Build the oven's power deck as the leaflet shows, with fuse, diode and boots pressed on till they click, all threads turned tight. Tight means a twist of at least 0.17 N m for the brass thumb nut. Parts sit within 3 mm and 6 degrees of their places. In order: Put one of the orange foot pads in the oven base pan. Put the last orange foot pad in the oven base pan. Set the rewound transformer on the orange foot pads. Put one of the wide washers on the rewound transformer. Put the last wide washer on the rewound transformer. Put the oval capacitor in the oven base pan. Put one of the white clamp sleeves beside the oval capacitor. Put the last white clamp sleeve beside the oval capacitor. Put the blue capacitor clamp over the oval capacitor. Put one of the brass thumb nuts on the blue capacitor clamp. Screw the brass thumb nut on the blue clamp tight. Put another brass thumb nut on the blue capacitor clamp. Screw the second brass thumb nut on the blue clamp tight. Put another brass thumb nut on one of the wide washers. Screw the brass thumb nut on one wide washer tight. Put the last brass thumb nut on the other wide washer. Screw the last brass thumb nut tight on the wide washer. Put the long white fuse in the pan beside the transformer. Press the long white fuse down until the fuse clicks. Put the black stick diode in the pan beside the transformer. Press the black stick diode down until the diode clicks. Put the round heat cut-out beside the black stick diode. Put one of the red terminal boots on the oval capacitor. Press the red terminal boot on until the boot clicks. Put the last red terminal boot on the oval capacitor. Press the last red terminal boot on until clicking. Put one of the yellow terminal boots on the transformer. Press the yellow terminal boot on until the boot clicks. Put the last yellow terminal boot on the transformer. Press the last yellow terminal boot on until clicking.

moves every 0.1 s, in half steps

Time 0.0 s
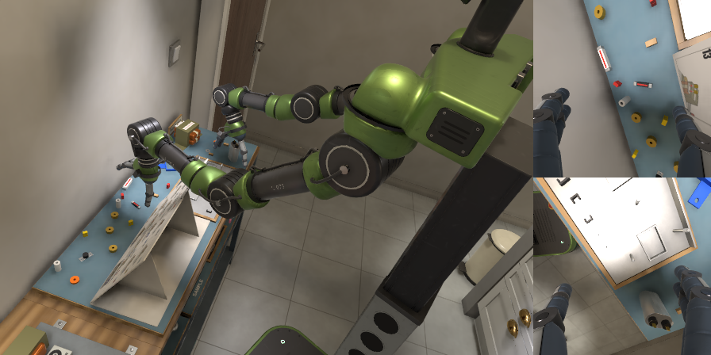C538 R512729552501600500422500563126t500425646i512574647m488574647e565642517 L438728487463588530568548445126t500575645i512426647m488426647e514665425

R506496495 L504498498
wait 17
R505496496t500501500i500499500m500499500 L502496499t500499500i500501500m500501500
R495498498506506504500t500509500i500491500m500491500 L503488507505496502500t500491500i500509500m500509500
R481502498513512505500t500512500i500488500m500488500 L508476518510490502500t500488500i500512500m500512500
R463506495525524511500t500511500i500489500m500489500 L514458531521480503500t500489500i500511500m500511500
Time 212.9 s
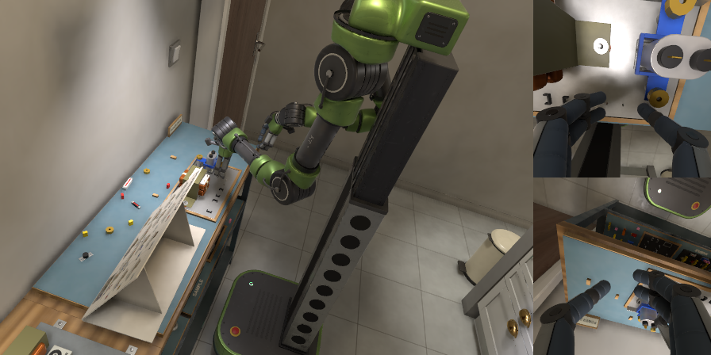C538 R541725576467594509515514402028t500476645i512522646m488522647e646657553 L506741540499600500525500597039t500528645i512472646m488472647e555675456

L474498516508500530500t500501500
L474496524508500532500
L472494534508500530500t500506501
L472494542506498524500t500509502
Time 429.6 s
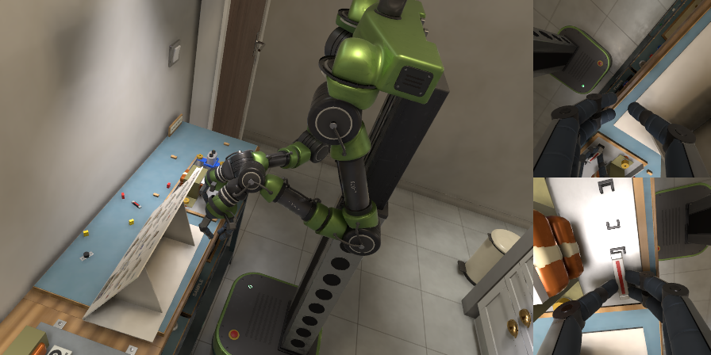C538 R502748500495600504595506469008t500487646i512511646m488513646e586700547 L508725444500600501407500464014t500516645i512485646m488485647e607687432

R508504506504500494500
R506504504504500488500
R502504504502500482500
R500504504498500480500
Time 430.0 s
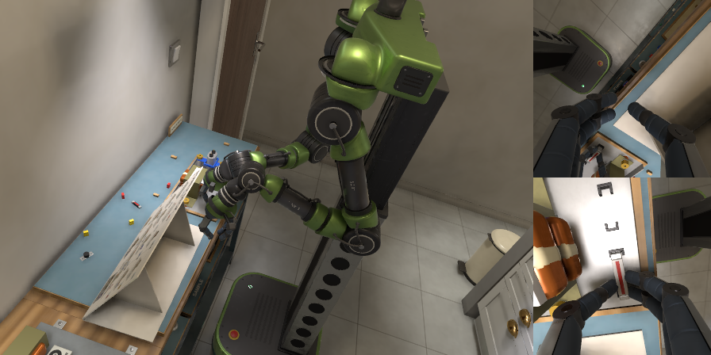C538 R502749500501600505595501469008t500487646i512511646m488513646e585700546 L508726444500600501407500464014t500516645i512485646m488485647e607687432

R498504504496500484500
R498504502496500492500
R498502500498500500500
R498500498500500504500
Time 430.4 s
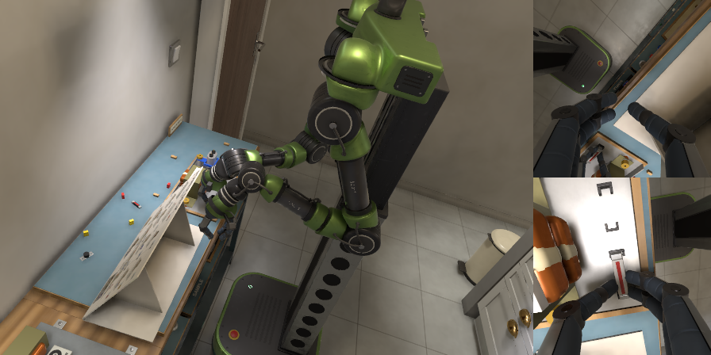C538 R502749500505600504595496469008t500487646i512511646m488513646e583699545 L508726444500600501407500464014t500516645i512485646m488485647e607687432

hold
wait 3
Rt500506497i500494498m500495498
Rt500499500i500499500m500499500
Rt500498500i500501500m500502500
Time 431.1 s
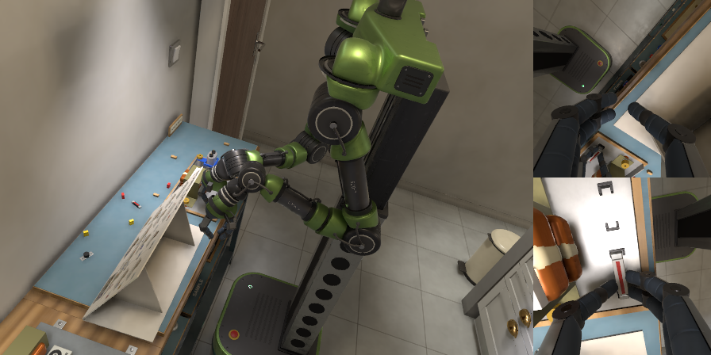C538 R501749500504600504595497469009t500487646i512512646m488514646e583699545 L508725444500600501407500464014t500516645i512485646m488485647e607687432

Rt500497500i500503500m500503500
Rt500497500i500503500m500504500
hold
Ri500502500
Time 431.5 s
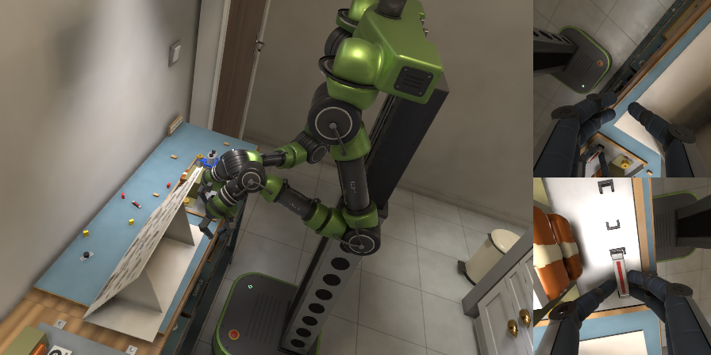C538 R501749500504600504595497469016t500483646i512515646m488517647e583699545 L508726444500600501407500464014t500516645i512485646m488485647e607687432

Ri500501500
R502496500t500499500m500498500
R502488500i500501500m500498500
R502482500m500499500
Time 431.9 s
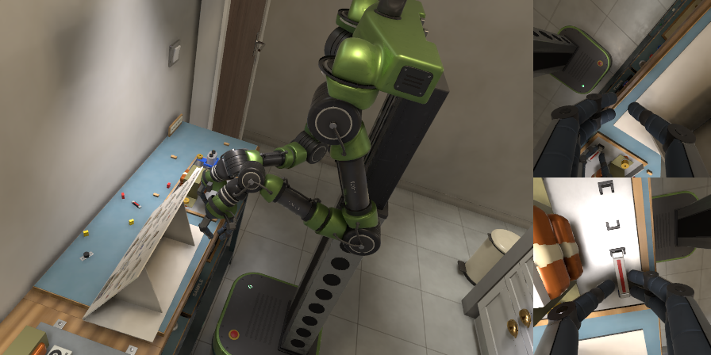C538 R501748500504600504595497469017t500482646i512516646m488517647e583699545 L508726444500600501407500464014t500516645i512485646m488485647e607687432

R500478500
R510482502498496502500
R524488506494490504500
R534494508492486506500
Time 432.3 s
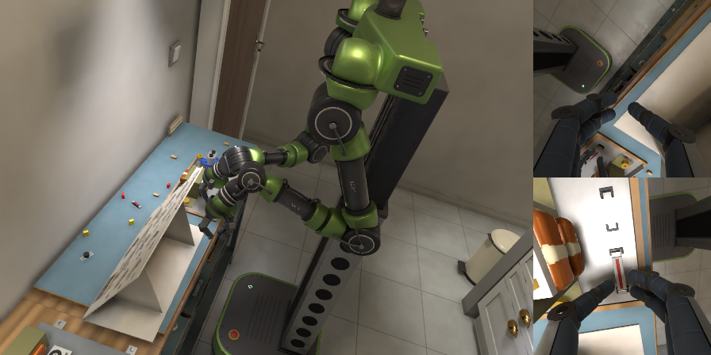C538 R503746500503600503596498471017t500482646i512517646m488517647e584700546 L508726444500600501407500464014t500516645i512485646m488485647e607687432

R534498508492488506500
R524502506
R514506502
R506510500
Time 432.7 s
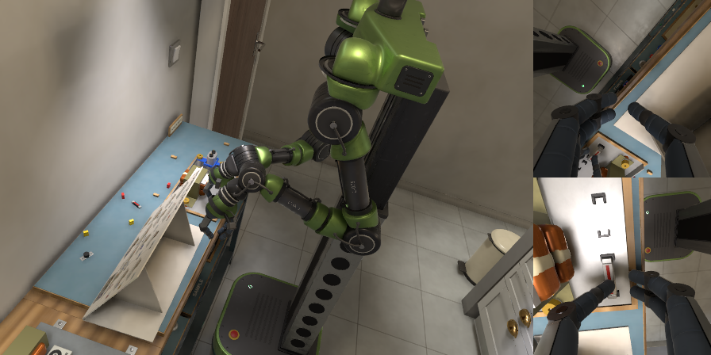C538 R506746501500600500597500475017t500482646i512517646m488517647e589700550 L508725444500600501407500464014t500516645i512485646m488485647e607687432

R502514500500498500500
R502518500
R504522500t500499500
R504526500
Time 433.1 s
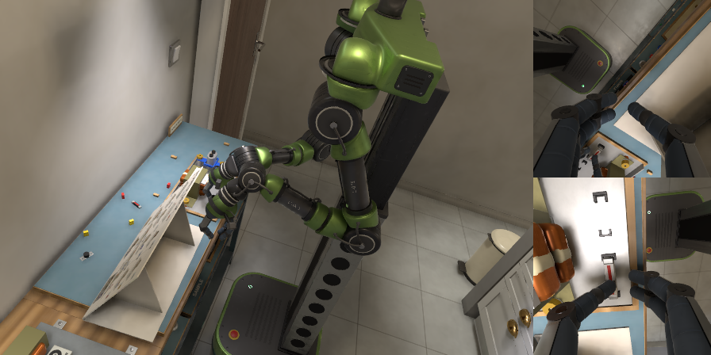C538 R506747501499600500597501476016t500484644i512517646m488517647e590700550 L508725444500600501407500464014t500516645i512485646m488485647e607687432

R504530500
R504532500t500497502
Rt500496503
R506530500
Rt500494504
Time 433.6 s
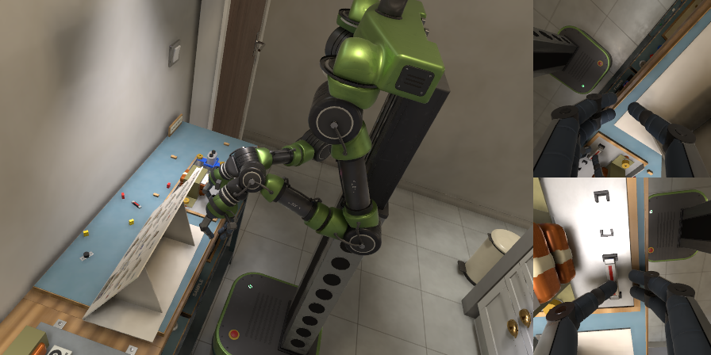C538 R505747501498600500597502476014t500485643i512517646m488517647e590700550 L508725445500600501407500464014t500516645i512485646m488485647e607687432

Rt500493505
hold
Rt500492505
Rt500491505
Rt500490505
R508526498t500489505
R508518498t500489505
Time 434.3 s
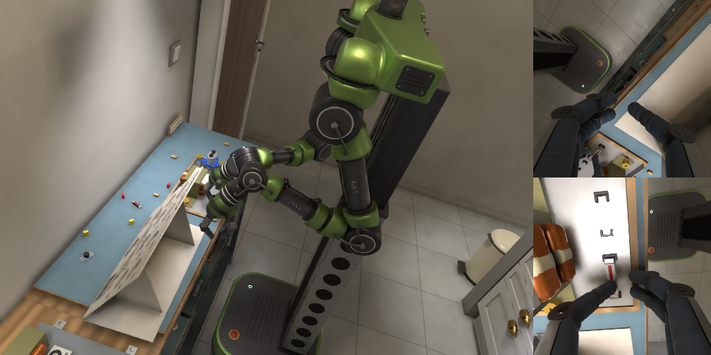C538 R506747501497600501597503476015t500484644i512517646m488517647e590700550 L509725445500600501407500464014t500516645i512485646m488485647e607687432

R506510500t500488505
R504502500t500489505
R502494500
R500490500t500490503
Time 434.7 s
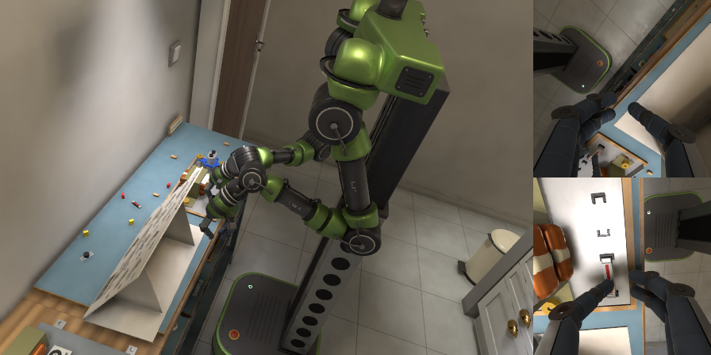C538 R507746500499600500597501476020t500479648i512517646m488517647e590700550 L508725444500600501407500464014t500516645i512485646m488485647e607688432

R500482500
R500474502t500499499
R502460502t500507497
R502450500t500508497
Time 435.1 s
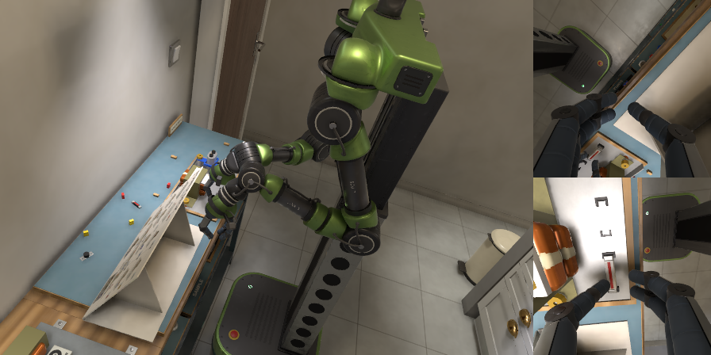C538 R506743501501600500597500476024t500476648i512517646m488517647e589700550 L508725444500600501407500464014t500516645i512485646m488485647e607688432

R502446500
R500454500t500503499
R500468500
hold
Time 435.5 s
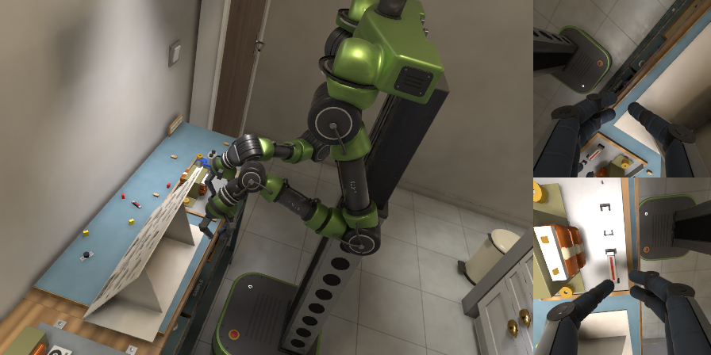C538 R506735500500600500597500476018t500481646i512517646m488517647e588700549 L508725444500600501407500464014t500516645i512485646m488485647e607687432

hold
hold
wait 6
R502498500 L502496500
R502486500e502486500 L502484500e500486498
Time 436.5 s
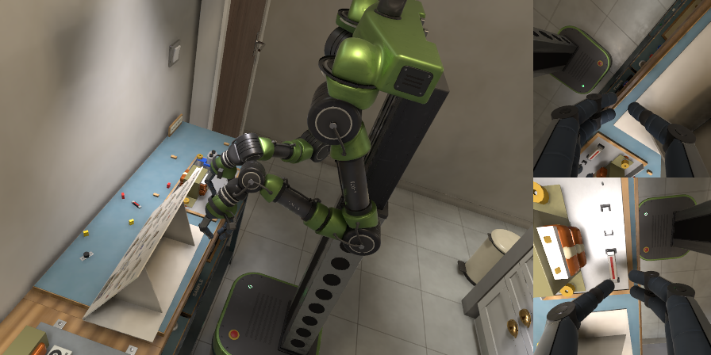C538 R506735500501600500597499476018t500482646i512517646m488517647e588700549 L508725444500600501407500464014t500516645i512485646m488485647e607687432

R502468500e500468500 L502466500e500468498
R500446500e500452500 L502446502e498452500
R502432500e498444498 L500432502e496446500
R502432500e498442500 L500432502e496444500
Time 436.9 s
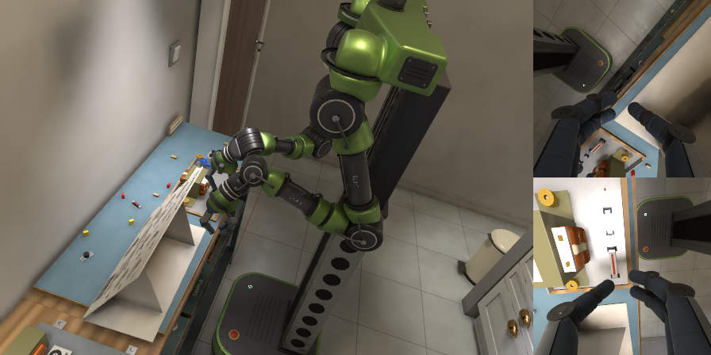C538 R506728500501600500597500476018t500482646i512517646m488517647e588694549 L508719444500600501407500464014t500516645i512485646m488485647e607682432

R502436502e500442500 L500434500e498442500
R502440502e500442500 L502440500e500442500
R500442502e500442500 L502442500e500442500
R502442500e500442500 L502444500e500442500
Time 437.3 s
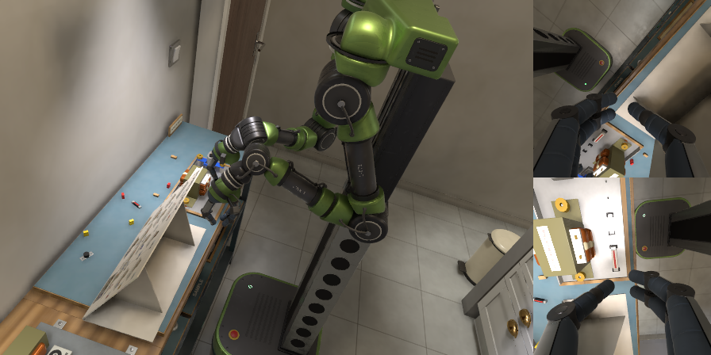C538 R506718500501600500597499476018t500482646i512517646m488517647e588685549 L508709444500600501407500464014t500516645i512485646m488485647e606673432

R502448500e502442502 L502448500e502440498
R502458500e504444502 L502458500e504442498
hold
hold
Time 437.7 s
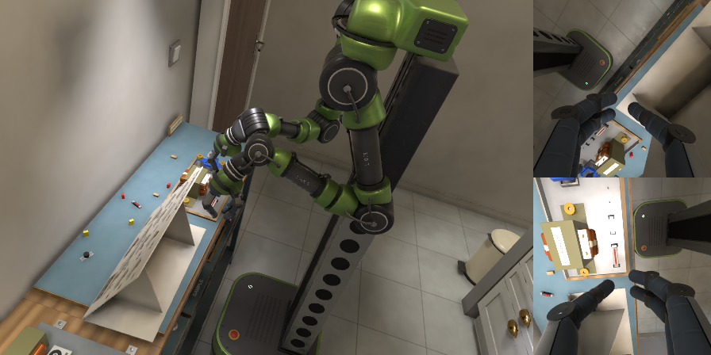C538 R506711500501600500597499476018t500482646i512517646m488517647e588677549 L508702444500600501407500464014t500516645i512485646m488485647e607665432

hold
hold
R504486506t500503500i500499500m500498500 L498490508500496506500
R512478512t500505498i500497499m500497499 L496480514502490510500
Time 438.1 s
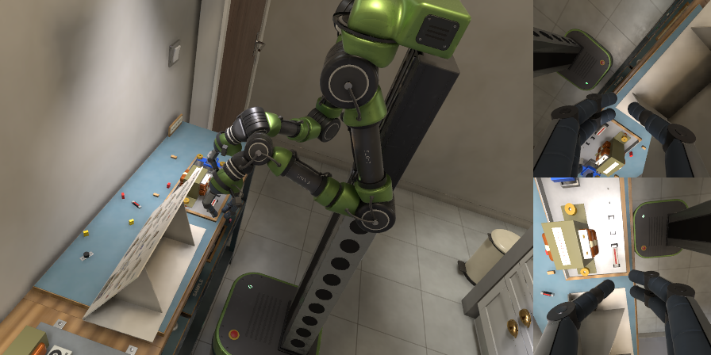C538 R506711501501600500597499476017t500482646i512517646m488517647e588676549 L508702444500600501407500464014t500516645i512485646m488485647e607664431

R532480532500502500500t500513495i500490497m500490497 L492470524504474514500
R552492552500506500500t500505498i500497499m500497499 L488462530506456514500
R576510578500508500500t500510496i500493497m500492497 L482456542508432512500
R593524597500510500500t500494503i500504502m500504502 L474450550512412512500
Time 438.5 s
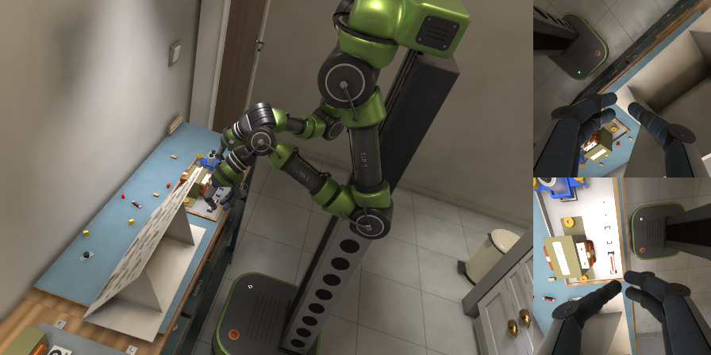C538 R511709505501600500597499475003t500491643i512511645m488511645e594676554 L506698448493600502413495451014t500516645i512485646m488485647e602665425

R603534609500510500500t500493503 L468448558518400516500
R609540615500510500500 L464448562524400522500
R609542615500512500500 L462448566532410538500
R611544615500512500500 L460452566538422554500
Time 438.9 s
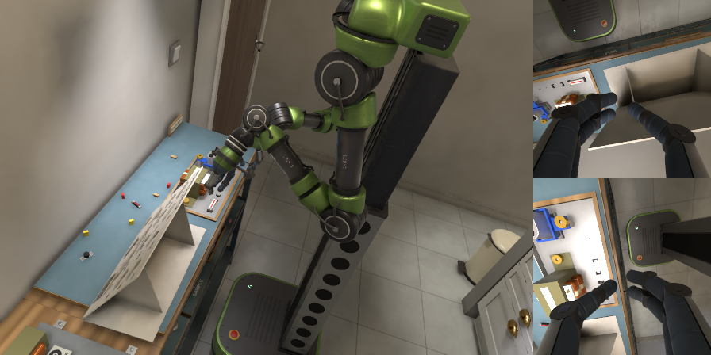C538 R528715524500600500595499469012t500485645i512514647m488514647e614670568 L500689457479598507453496412014t500516645i512485646m488485647e586671426

R607542609500512500500 L456454566546430564500
R603542603502510500500 L454458562556434564500
R592536589502510502500 L452464560566432556500
R576530574502508500500 L450470554576432544500
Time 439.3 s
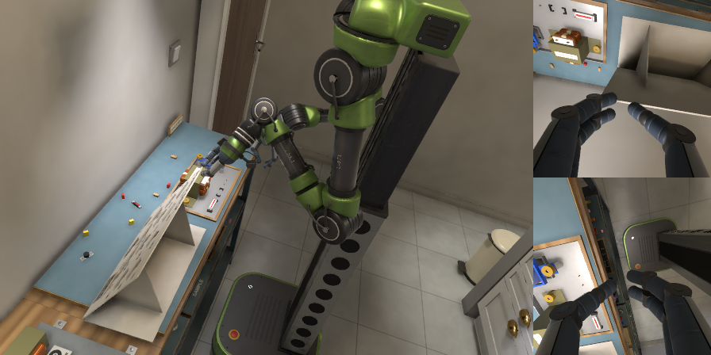C538 R544721540500600500593500463012t500485645i512514647m488514647e635659575 L493682468445582516487511401014t500516645i512485646m488485647e582672422

R556522556500506500500 L452478548588436532500
R538516538500504500500 L454482542596440523500
R522510522 L460486534602444513500
L466490528604446503500
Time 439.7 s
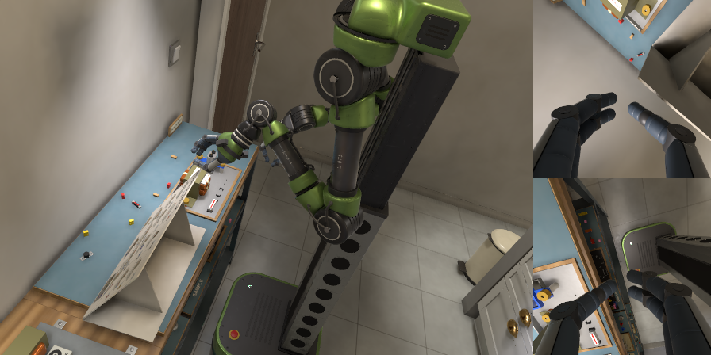C538 R551724547500600500592500461012t500485645i512514647m488514647e645653573 L486679475428563527510549414014t500516645i512485646m488485647e583672423

L470492524604448491500
L470492522604448481500
L470494520602448469500
L470494520598448459500
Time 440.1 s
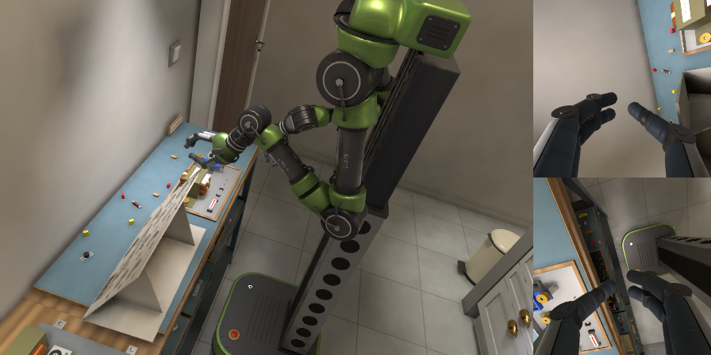C538 R552725548500600500592500461012t500485645i512514647m488514647e646652573 L480678479420548537536586465014t500516645i512485646m488485647e587671428

L468494522590448449500
L466494522584448438500
L462496524576446430500
L456496526568446424500
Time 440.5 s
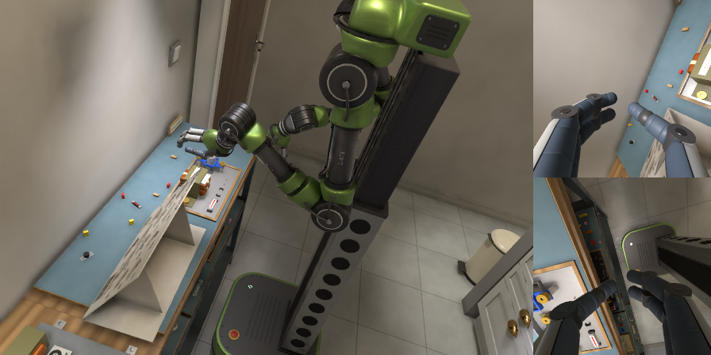C538 R552725548500600500592500461012t500485645i512514647m488514647e646652573 L476677482423552538559579513014t500516645i512485646m488485647e579674437

L450500528560442420500
L442504532552440418500
L432514534538436416500
L422524534524434414500
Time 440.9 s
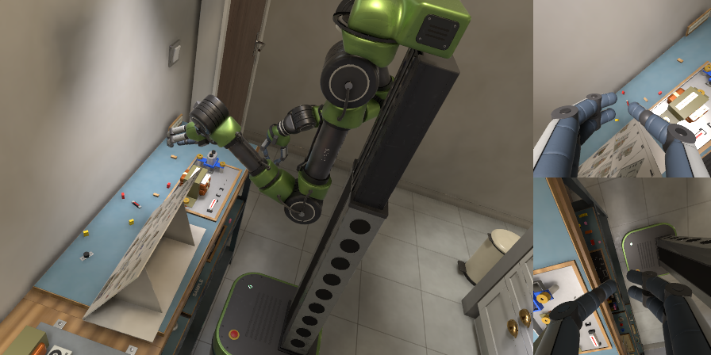C538 R552725548500600500592500461012t500485645i512514647m488514647e646652573 L467678487439572534574535558014t500516645i512485646m488485647e560676442

L412540532506436414500
L406558527492442416500
L404582519478454424500
L408606511472468432500
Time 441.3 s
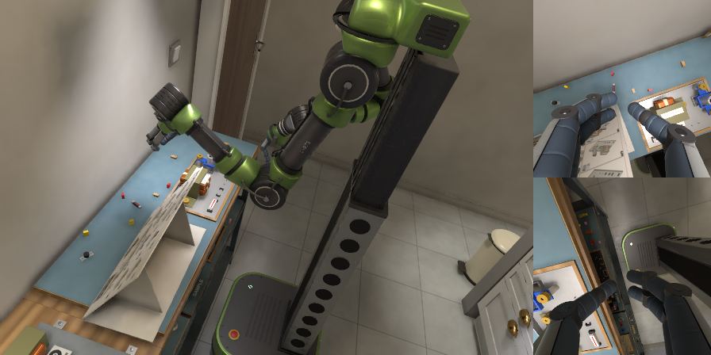C538 R552725548500600500592500461012t500485645i512514647m488514647e646652573 L453687491468593519560504580014t500516645i512485646m488485647e536672448

L420630502470486444500
L434648494474500456500
L454662488480506470500
L468670488488506480500
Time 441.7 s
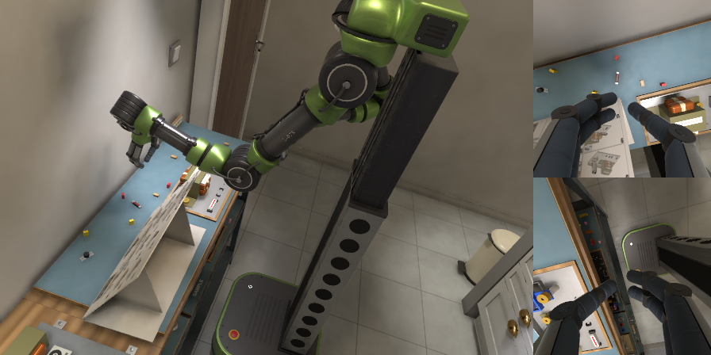C538 R551725548500600500592500461012t500485645i512514647m488514647e646652573 L442708491494600504556500583014t500516645i512485646m488485647e518665453

L482672488
L492666490496502494500
L498648494
L502624496
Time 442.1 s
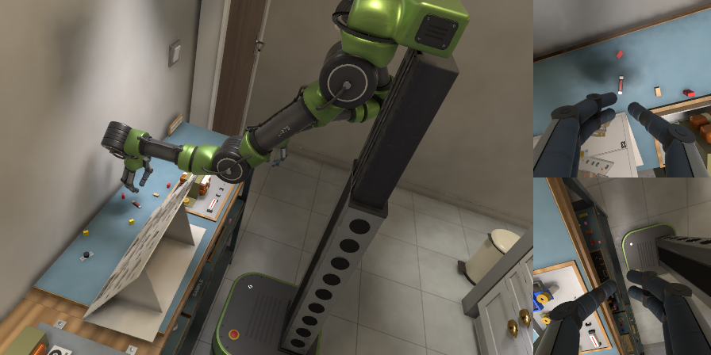C538 R552725548500600500592500461012t500485645i512514647m488514647e646652573 L439733490500600501557499582014t500516645i512485646m488485647e511660455

L504590498
L504560498
L502534498
hold
